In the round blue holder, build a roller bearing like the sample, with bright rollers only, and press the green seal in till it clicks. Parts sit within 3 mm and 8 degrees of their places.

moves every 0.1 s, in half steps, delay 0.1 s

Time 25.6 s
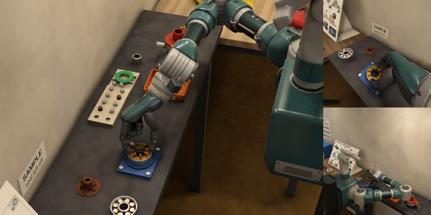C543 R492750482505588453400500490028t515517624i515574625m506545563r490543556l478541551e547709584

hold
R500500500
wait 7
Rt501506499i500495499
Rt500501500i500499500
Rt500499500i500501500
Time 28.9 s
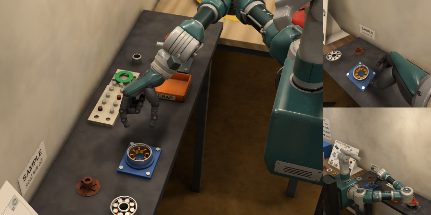C543 R492742499499589454400500502028t515517624i515576625m506544574r490540566l479539559e558704590

R499492603503524498500t500506499i500494499m500500499r500500499l500500499e579496528
R499496603503526498500t500501500i500499500m501500500r501500500l501500500e580496525
R500498604504526500500t500506500i500495500m500500499r500500499l501500499
R500500604506528498500t500498501i500503501m500500501r500500501l500500501
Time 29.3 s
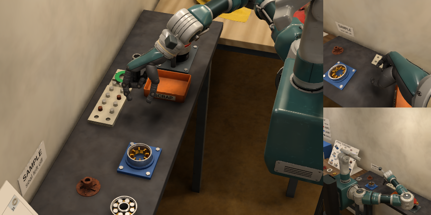C543 R491740521492590457402501521023t515520624i515573625m506543573r490540565l479539559e575703596

R500502604506528498500
R499502603504528500500
R499504603504528500500
R499506603503526498500
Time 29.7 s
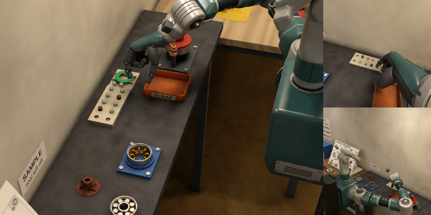C543 R491741541485591462407501538025t515519625i515575626m506543574r490540566l478539560e589705599

R499510603503526498500
R499512603504526500500
R499514603504524500500
R499516598504522500500
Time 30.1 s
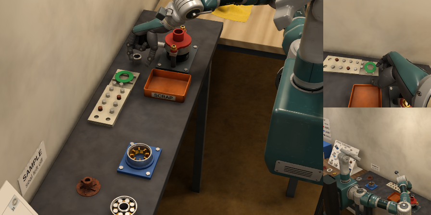C543 R491743567479592468417501556026t515519625i515575626m506543574r490540566l478539560e598707599

R499520591504520500500
R500518574503516501500
R500516552502512499500
R499510529e506496498
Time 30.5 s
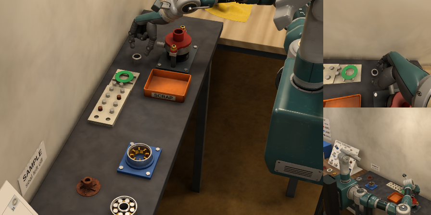C543 R490748586475593472426500567026t515519625i515575626m506543574r490540566l478539560e602708599

R501504509
hold
hold
R501498497
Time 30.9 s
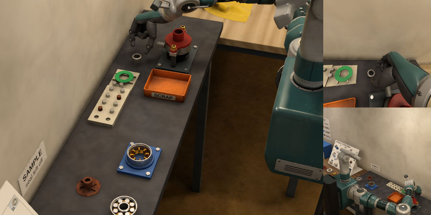C543 R490749588475593473427500568026t515519625i515575626m506543574r490540566l478539560e602707599

hold
hold
R501496497
hold
R501496497
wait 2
R496506493
